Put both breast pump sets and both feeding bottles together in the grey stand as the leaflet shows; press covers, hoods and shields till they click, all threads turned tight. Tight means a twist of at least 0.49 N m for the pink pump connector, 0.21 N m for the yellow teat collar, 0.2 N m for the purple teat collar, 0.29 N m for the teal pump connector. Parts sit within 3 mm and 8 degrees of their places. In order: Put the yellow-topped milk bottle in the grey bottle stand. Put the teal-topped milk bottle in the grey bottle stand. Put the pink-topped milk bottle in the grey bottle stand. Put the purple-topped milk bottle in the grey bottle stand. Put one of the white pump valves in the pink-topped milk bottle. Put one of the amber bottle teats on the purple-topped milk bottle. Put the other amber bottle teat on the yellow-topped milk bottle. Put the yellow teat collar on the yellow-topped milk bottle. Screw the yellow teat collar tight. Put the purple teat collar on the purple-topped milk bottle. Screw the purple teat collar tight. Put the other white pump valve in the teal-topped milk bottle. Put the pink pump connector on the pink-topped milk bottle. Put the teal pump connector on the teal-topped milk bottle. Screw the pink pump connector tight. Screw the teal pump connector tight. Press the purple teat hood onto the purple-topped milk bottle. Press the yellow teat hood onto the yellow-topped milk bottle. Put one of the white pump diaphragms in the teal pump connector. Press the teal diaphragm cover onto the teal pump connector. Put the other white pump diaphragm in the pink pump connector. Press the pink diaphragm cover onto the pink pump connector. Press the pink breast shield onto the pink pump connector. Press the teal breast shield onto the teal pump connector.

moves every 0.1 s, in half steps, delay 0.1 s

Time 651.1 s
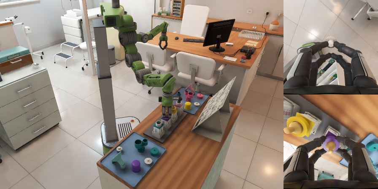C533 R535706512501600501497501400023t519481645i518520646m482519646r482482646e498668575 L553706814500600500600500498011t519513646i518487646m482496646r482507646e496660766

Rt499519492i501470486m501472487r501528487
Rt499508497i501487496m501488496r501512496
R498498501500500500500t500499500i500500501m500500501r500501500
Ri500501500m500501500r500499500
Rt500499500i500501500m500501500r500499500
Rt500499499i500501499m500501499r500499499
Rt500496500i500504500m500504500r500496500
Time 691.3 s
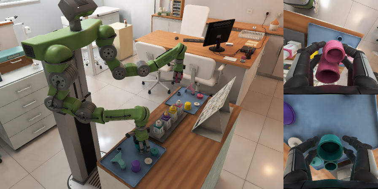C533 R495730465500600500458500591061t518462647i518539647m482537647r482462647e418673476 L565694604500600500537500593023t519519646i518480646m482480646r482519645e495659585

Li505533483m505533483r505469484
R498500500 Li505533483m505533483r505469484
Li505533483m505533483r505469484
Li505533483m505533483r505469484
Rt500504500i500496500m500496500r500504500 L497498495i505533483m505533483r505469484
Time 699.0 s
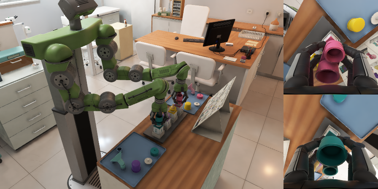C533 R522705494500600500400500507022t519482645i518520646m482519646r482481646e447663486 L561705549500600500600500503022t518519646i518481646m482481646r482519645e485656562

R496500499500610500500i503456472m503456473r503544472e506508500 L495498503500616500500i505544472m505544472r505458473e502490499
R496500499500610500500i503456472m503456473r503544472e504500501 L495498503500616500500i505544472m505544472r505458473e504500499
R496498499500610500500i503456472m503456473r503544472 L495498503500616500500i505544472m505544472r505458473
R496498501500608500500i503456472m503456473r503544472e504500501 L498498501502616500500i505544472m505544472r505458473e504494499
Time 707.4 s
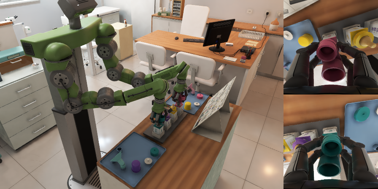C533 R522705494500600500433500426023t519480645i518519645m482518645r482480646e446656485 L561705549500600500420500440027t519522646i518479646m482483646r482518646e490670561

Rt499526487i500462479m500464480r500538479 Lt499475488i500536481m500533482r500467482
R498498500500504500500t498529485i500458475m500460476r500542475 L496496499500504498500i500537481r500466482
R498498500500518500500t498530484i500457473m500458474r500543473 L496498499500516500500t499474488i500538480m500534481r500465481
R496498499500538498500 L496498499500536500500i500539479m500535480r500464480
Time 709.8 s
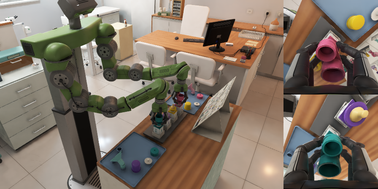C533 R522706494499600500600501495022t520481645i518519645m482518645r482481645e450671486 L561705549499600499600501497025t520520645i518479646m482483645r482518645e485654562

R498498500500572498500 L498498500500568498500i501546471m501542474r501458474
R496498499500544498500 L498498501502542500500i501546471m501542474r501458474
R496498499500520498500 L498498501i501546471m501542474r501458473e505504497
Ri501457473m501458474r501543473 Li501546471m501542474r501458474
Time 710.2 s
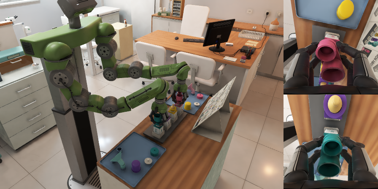C533 R522706494500600500587500450022t520481645i518519645m482518645r482481645e450671486 L561705549499600500589501455025t520520645i518479646m482483645r482518645e485650562

Ri501457473m501458474r501543473e494468499 L496498499500500498500i501546470m501542474r501458474
R498498500500500500500i501457473m501458474r501543473 Li501546470m501542474r501458474
Ri501457473m501458474r501543473 L498498501i501546470m502541474r501458473
Ri501457473m501458474r501543473 Li501546470m502542474r502458473
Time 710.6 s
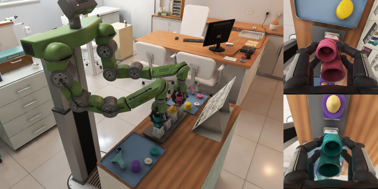C533 R522706494500600500587500450022t520481645i518519645m482518645r482481645e450671486 L561706549500600499589500454025t520520645i518479646m482483645r482518645e485651562

Rt499520491i501469485m501471486r501531485 Lt499478491i501533484m501529486r501471486
Rt500505499i500492498m500492498r500508498 Lt500495499i500509498m500508498r500492498
Rt500499500i500501500m500501500r500499500 Lt500501500i500499500m500499500r500501500
Rt500499500i500501500m500501500r500499500 Lt500501500i500499500m500499500r500501500
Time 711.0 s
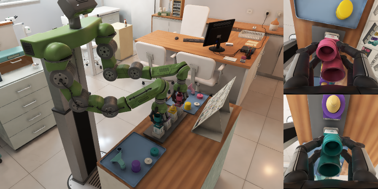C533 R522706494500600500587500450024t520480645i518520646m482519646r482480646e451671486 L561705549500600499589500454027t520522646i518478646m482482646r482519646e485651562

Rt500499500i500501500m500501500r500499500 Lt500501499i500499499m500499499r500501499
Rt500498500i500501500m500501500r500499500 Lt500501500i500499500m500498500r500501500
Rt499493500i500507500m500508500r500493500 Lt499506500i500494500m500491500r500509500
Rt499484500i500515500m500516500r500485500 Lt499514500i500486500m500482500r500517500
Rt499481501i500521500m500522500r500478500 Lt499520500i500481500m500477500r500524500
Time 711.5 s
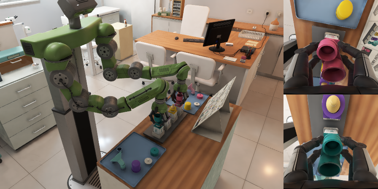C533 R522706494500600500587500450035t520474646i518526646m482524646r482475646e451671486 L561706549500600500589500454037t519527646i518474646m482476646r482524646e485651562

Rt499488501i500513500m500514500r500486500 Lt499512500i500487500m500485500r500515500
R496498499i500506500r500494500 Lt499504500i500494500m500494500r500507500
Rm500501500 Lr500500501
R496496499500498500500 L497496497500494500500
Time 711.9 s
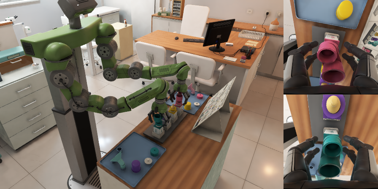C533 R522706494500600500587500450065t518459647i518541646m482541646r482459646e450671486 L561706549500600500589500454066t518541646i518460646m482459646r482542646e485651562

R496492499500488500500 L496492499500478500500
R496490499500472500500 L498488500500456500500r500499500
R496492499500446500500 L498490500500426500500
R498494500500424500500 L496494499500402500500
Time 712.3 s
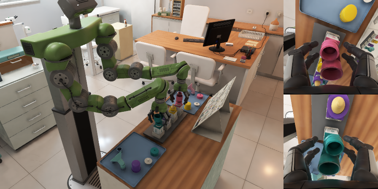C533 R522705494500600500593500463065t518459647i518541646m482541646r482459646e450670486 L561704549500600500597500477065t518540646i518460646m482459646r482541647e485652562

R498496500500406500500 L496498499500390500500m500500501
R496498499500394500500 L498500500500386500500
R496498499500388500500 L498498500500384500500
R496500499500386502500 L496498499500384500500
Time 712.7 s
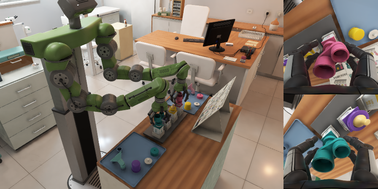C533 R522704494500600500594500534065t518459647i518541646m482541646r482459646e449667486 L561704549500600499584500555065t518540646i518460646m482459647r482540647e486656562

R496498499500388502500 L496498499500386500500
R496498499500388500500 L498498500500386500500
R496500499500388500500e496492499 L498498500500386500500e509512498
R498500500500388500500 L496498499500386500500
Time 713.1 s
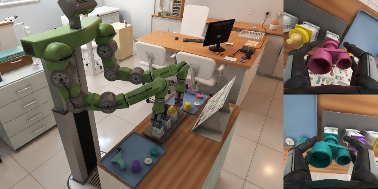C533 R522704494500600500538500592065t518459647i518541646m482541646r482459646e448663486 L561704549500600500514500599065t518540646i518460646m482459647r482540647e487661561

R498498500500386500500 L496498499500384500500
R496498499500388500500 L498500500500386500500
R496498499500388500500e498492500 L498504500500388500500e506512500
R498498500500388500500 L496506499500398500500e502504499
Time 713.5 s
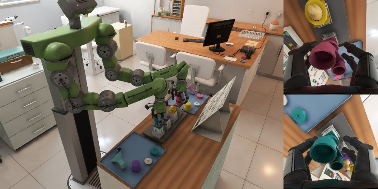C533 R522704494500600500457500590065t518459647i518541646m482541646r482459646e447660486 L561704549500600500435500576065t518540646i518460646m482459647r482540647e488665561

R496498499500386500500 L496504499500422500500
R496498499500386500500 L496502499500450500500
R496500499500388500500 L496502499500476500500
R498498500500388500500
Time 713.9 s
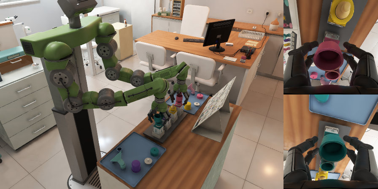C533 R522704495500600500404500529065t518459647i518541646m482541646r482459646e446657485 L561706549500600500406500535065t518540646i518460646m482459647r482540647e488666561

R497498497500388500500
R496498499500386500500
R496498499500386500500
R496498499500388500500
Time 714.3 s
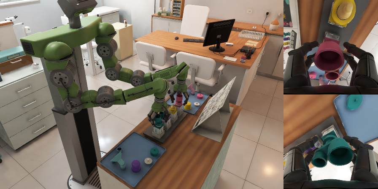C533 R522704495500600500415500448065t518459647i518541646m482541646r482459646e446653485 L561706549500600500406500534065t518540646i518460646m482459647r482540647e488666561

R499498498500388500500
R498500500500388500500e502496499
R498500500500388500500
R496504499500392500500e500506498 Le502496500
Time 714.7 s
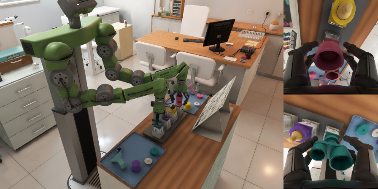C533 R522705495500600500481500402065t518459647i518541646m482541646r482459646e446650485 L561706549500600500406500534065t518540646i518460646m482459647r482540647e488666561

R496504499500404500500
R496506499500420500500
R496502499502444500500 L498496500500500498500
R497500497502468500500
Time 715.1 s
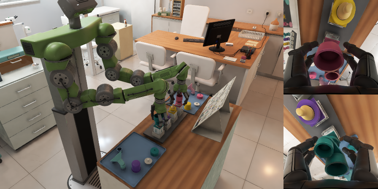C533 R522706495500600500545500411065t518459647i518541646m482541646r482459646e445650485 L561706549500600500406500534065t518540646i518460646m482459647r482540647e488666561

R499500498
R498500500500498500500
hold
hold
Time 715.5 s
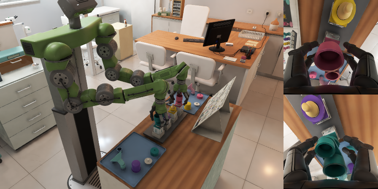C533 R522706494500600500553501415065t518459647i518541646m482541646r482459646e445649485 L561706549500600500406500534065t518540646i518460646m482459647r482540647e488666561

Rt500504500i500496500m500496501r500504500 Lt500496500i500504500m500504500r500496500
Rt500505500i500495500m500495501r500505500 Lt500495500i500505500m500505500r500495500
Rt500505500i500495500m500495500r500505500 Li500505500r500495500
Rt500505500i500495500m500495500r500505500 Lt500495500i500505500m500505500r500495500
Rt500505500i500495500m500495500r500505500 Lt500495500i500505500m500505500r500495500
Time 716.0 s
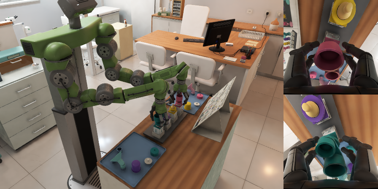C533 R522706494500600500553501415057t518464647i518537646m482537647r482463646e445649485 L561706549500600500406500534057t518536646i518463646m482463647r482537647e488666561

Rt500505500i500495500m500495500r500505500 Li500505500m500505500r500495500
Rt500505500i500495500m500495500r500505500 Lt500496500i500505500m500506500r500495500
Rt500505500i500495500m500495500r500505500 Lt500496500i500505500m500506500r500495500
Rt500506500i500495500m500495500r500505500 Lt500496500i500505500m500506500r500495500
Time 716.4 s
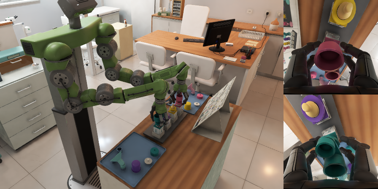C533 R522706494500600500553501415046t518470647i518532647m482531647r482469646e445649485 L561706549500600500406500534047t518531646i518469647m482468647r482531647e488666561

Rt500505500i500495500m500495500r500505500 Lt500496500i500505500m500506500r500495500
Rt500505500i500495500m500495500r500505500 Lt500496500i500505500m500506500r500495500
Rt500505500i500495500m500495500r500505500 Lt500496500i500505500m500506500r500495500
Rt500505500i500495500m500495500r500505500 Lt500496500i500505500m500506500r500495500
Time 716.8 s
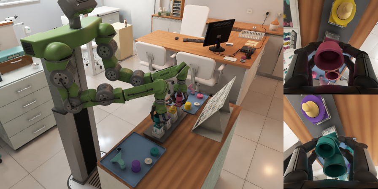C533 R522706494500600500553501415034t518476647i518526647m482526647r482474646e445649485 L561706549500600500406500534036t518526646i518474647m482475647r482526647e488666561

Rt500505500i500495500m500495500r500505500 Lt500496500i500505500m500506500r500495500
Rt500501500i500495500m500499500r500501500 Lt500501500i500499500m500501499r500494500
Rt500510496i500487495m500486495r500513495 Lt500492498i500512496m500514495r500487496
Rt500523490i500469486m500468485r500531486 Lt500479492i500531486m500531485r500470486
Rt500533481i500456473m500454472r500545473 Lt500470486i500542477m500542476r500461477
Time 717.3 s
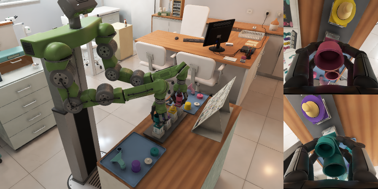C533 R522706494500600500553501415026t518480647i518522647m482523647r482478647e445649485 L561706549500600500406500534031t518524646i518477647m482479647r482521647e488666561

Rt500533482i500456473m500455472r500545473 Lt500476489i500534483m500534482r500467482
Rt499531482m500455472 Li500532484m500532483r500467483
R496498499500504498500t498529483 L496496499500504500500t499478490
R496498499500518498500t498528484r500544473 L496496499500520500500
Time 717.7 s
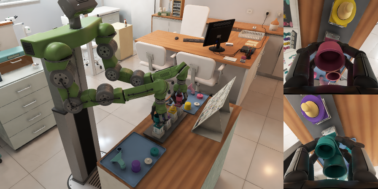C533 R522706494500600500553501415019t520484645i518519646m482521646r482480645e445649485 L561706549500600500406500534025t519521646i518480646m482483646r482519646e488666561

R496498499500538500500m500455473 L496498499500542500500
R496500499500570500500 L496500499500570500500
R498500500500596500500 L496500499500592500500
R496500499500610498500 L494498500500602500500t499475489i500535482m500535481r500464481
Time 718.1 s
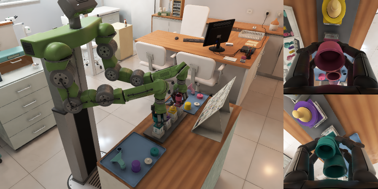C533 R522706494500600500526500404019t520484645i518519646m482521646r482480645e445651485 L561706549500600500421500561025t519521646i518480646m482483646r482519646e487665561

R496498499500614498500 L494498500500606500500t499472486i500539478m500539477r500461477
R496498499500616498500 L494498499500606500500t499469484i500543474m500543473r500457473
R496498499500618500500 L494498499500606500500t499469483i500543473m500543472r500457472
R496498499500618500500 L496498501502606500500
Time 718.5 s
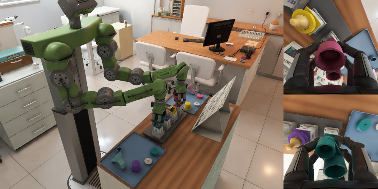C533 R522706494500600500447500415019t520484645i518519646m482521646r482480645e446656485 L561706549501600499485501599024t519520645i518480645m482483646r482519646e486662562

R496498499500618498500 L496498501502606500500
R497498497500618498500 L496498501502608500500
R496498499500618500500 L494498500500606500500
R496498499500618500500 L493498502500606500500
